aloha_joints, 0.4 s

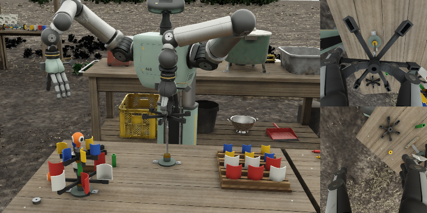R joints 143 32 -141 95 -70 41 72, 552 -293 1133, -1 -1 -100, 37 93 -1, 126, tips 0 -75 145, 23 74 147, 0 74 147, -23 74 147. L joints 134 40 -119 127 -71 27 2, 423 185 1064, -1 -1 -100, 99 16 -1, 20, tips 0 21 129, 23 -79 145, 0 -17 131, -23 -78 145. Torso joints 738. Base. Camera 1668 764 1550, -85 -42 -31, -44 90 1
[2.330, 0.697, -2.083, 2.216, -1.231, 0.464, 0.043, 0.16, 0.000, 0.021, 0.129, 0.023, -0.079, 0.145, 0.000, -0.017, 0.131, -0.023, -0.078, 0.145, 2.491, 0.556, -2.469, 1.656, -1.218, 0.713, 1.255, 1.00, 0.000, -0.075, 0.145, 0.023, 0.074, 0.147, 0.000, 0.074, 0.147, -0.023, 0.074, 0.147, 0.738, 0.000, 0.000, 0.000]

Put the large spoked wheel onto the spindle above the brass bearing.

[2.257, 0.702, -2.114, 2.215, -1.204, 0.388, 0.021, 0.04, 0.000, 0.014, 0.126, 0.023, -0.078, 0.145, 0.000, -0.005, 0.125, -0.023, -0.078, 0.145, 2.492, 0.557, -2.469, 1.656, -1.218, 0.712, 1.255, 1.00, 0.000, -0.075, 0.145, 0.023, 0.074, 0.147, 0.000, 0.074, 0.147, -0.023, 0.074, 0.147, 0.738, 0.000, 0.000, 0.000]
